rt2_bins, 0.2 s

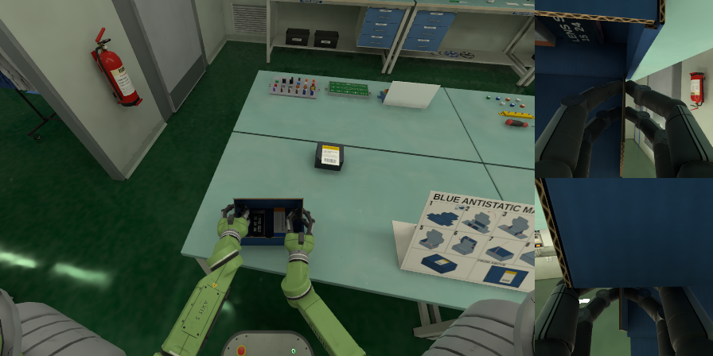R 512 -113 942, 99 -11 -8, 12 99 5, 0, tips 20 -6 142, 18 3 142, -18 5 143, -18 -7 144. L 522 107 948, 87 0 -49, -2 100 -4, 0, tips 19 6 146, 18 -7 146, -18 -7 146, -18 6 146. Base. Head 0 52. Camera 106 0 1660, 62 0 -78, 0 -100 0

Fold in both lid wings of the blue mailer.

0 126 128 125 125 118 131 255 128 128 128 128 128 128 128 128 128 128 128 128 126 129 125 130 119 126 255 128 128 128 128 128 128 128 128 128 128 128 128 128 128 128 128 128
